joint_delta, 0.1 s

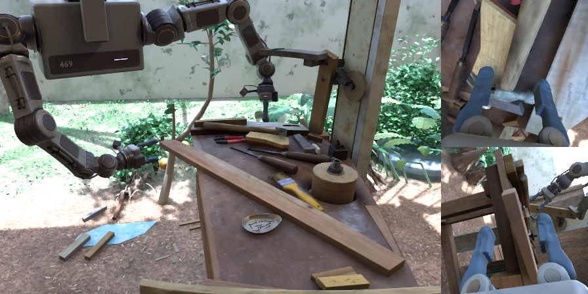R joints 36 -1 40 67 -44 -24 -39, 93 155 10, -22 98 1, 0 -1 100, 52. L joints 150 69 -72 82 -41 -29 -13, 160 579 82, 37 -19 -91, -71 58 -40, 50. Torso joints 441. Base. Camera 1275 -254 585, -79 45 -41, 49 87 2

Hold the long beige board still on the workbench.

R499498501497501501501500 L499499499502499504497500 B500500500
